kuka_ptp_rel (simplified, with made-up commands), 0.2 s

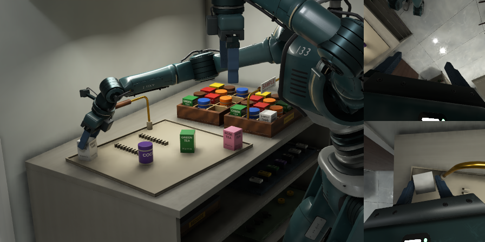R joints 71 24 -73 45 -132 65 53, 706 -306 64, 44 -23 -87, -45 -89 1, 53. L joints 148 56 -107 106 -50 111 -128, 334 269 437, 0 0 -100, 0 100 0, 110. Torso joints 433. Base. Camera 505 1489 776, -5 -94 -35, -100 7 -3

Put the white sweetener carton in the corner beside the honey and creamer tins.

R: GRIP(17.2)
